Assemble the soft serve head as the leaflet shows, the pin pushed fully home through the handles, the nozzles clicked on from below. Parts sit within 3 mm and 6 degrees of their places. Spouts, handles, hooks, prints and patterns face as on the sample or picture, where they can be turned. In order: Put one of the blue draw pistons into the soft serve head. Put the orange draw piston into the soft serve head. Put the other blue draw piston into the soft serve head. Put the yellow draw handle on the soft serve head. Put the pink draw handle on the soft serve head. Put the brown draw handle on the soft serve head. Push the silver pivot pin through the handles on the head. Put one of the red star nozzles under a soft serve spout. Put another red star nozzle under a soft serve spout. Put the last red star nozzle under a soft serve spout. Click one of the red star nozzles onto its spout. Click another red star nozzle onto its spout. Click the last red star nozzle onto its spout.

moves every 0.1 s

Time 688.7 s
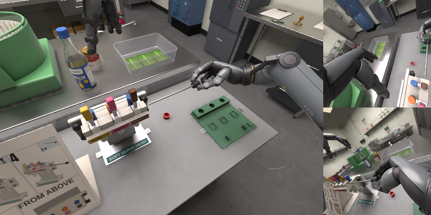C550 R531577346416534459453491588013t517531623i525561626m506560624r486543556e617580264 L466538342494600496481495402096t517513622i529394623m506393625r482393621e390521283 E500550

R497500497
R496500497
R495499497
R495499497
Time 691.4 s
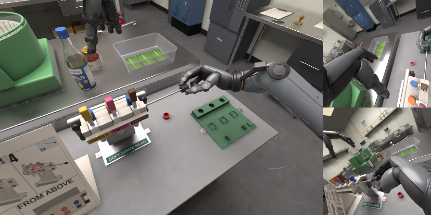C550 R520577340413528459455491589011t516533623i525561625m506559624r486543556e617581262 L466538342494600496481495402096t517513622i529394623m506393625r482393621e389521282 E500550

R476502485494499511500
R476500485494499510500
R475499484496499506500t510538481i498473488m500487494
R474499484498500503500
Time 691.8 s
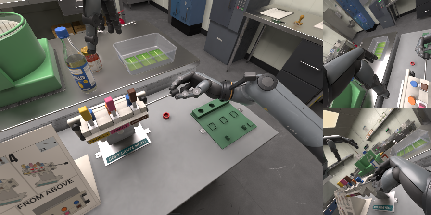C550 R512578335411514457456492589010t516533623i525561625m506558623r486543556e614586260 L466538342494600496481495402096t517513622i529394623m506393625r482393621e389521282 E500550

R473499483
R473499483
R474498483
R474498484
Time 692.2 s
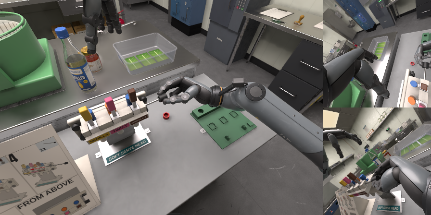C550 R503578330411513457456492589010t517533623i525562626m506558623r486543556e614586261 L466538342494600496481495402096t517513622i529394623m506393625r482393621e389521282 E500550

R474498484
R475498485e501492510
R479498487i498472486m500488495e501492509
R483498489e500494507
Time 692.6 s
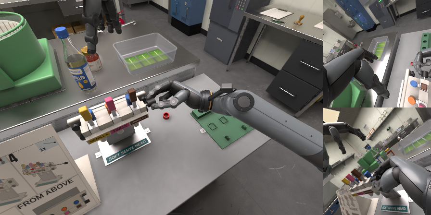C550 R495578326411513457456492589010t517533623i525561626m506558623r486543556e615583265 L466538342494600496481495402096t517513622i529394623m506393625r482393621e389521282 E500550

R487498492
R490498494
hold
R491498494
